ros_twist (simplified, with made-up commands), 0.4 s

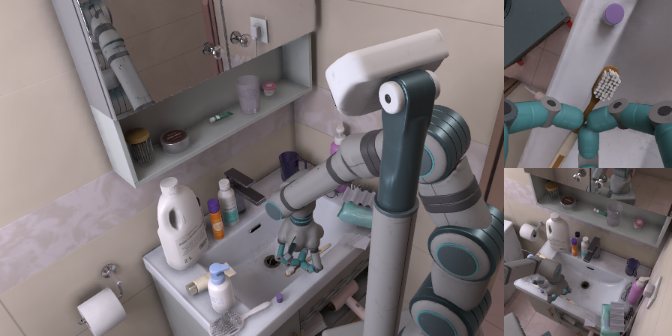R 391 194 47, 2 5 -100, 91 41 4, 4, tips 0 -16 160, 8 5 160, -9 6 160. Camera -426 409 1025, 80 -11 -59, -21 -97 -10

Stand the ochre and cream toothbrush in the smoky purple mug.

twist: {linear: {x: 0.132, y: -0.026, z: 0.167}, angular: {x: 0.37, y: -0.17, z: -0.39}}
gripper: {position: 0.000}
thumb: {thumb_x: 0.000, thumb_y: 0.000, thumb_z: 0.000}
index: {index_x: 0.000, index_y: 0.000, index_z: 0.000}
middle: {middle_x: 0.000, middle_y: 0.000, middle_z: 0.000}
